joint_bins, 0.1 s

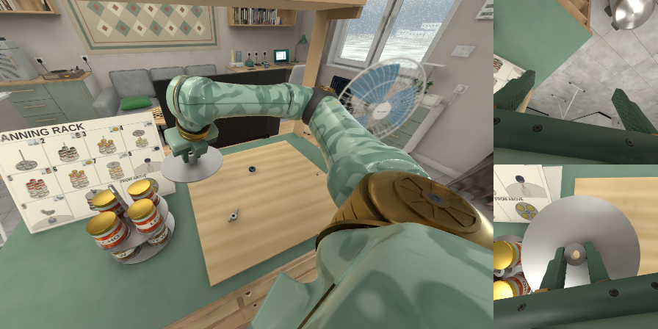R joints 107 59 -82 124 106 -112 -67, 522 -272 208, 48 -11 -87, -22 -97 0, 27. L joints 91 64 -36 127 153 -153 120, 443 315 309, 43 0 -90, -1 100 -1, 110. Torso joints 244. Base. Head -52 39. Camera 160 -68 489, 48 -61 -63, -78 -62 0

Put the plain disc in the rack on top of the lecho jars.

137 113 125 120 139 120 140 33 128 128 128 128 128 128 128 255 128 128 128 128 128 128
